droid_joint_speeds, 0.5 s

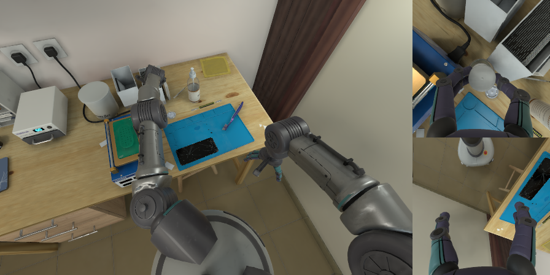R joints 148 -5 55 89 -25 -70 -29, 273 40 289, 0 0 -100, 0 100 0, 83, tips 0 -50 96, 8 49 97, -8 49 97. L joints 110 49 -7 31 144 57 -25, 312 609 157, -7 49 -87, 99 15 0, 27, tips 0 21 96, 8 -17 97, -8 -18 97. Torso joints 385. Camera 33 43 761, 39 32 -86, 63 -77 0

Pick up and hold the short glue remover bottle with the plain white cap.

[0.00, 0.00, 0.00, 0.00, 0.00, 0.00, 0.00, 0.00, 0.000, 0.000, 0.000, 0.000, 0.000, 0.000, 0.000, 0.000, 0.000, -0.02, -0.07, 0.15, -0.03, -0.01, -0.03, -0.31, 0.85, 0.000, 0.000, 0.000, 0.000, 0.000, 0.000, 0.000, 0.000, 0.000, 0.000]
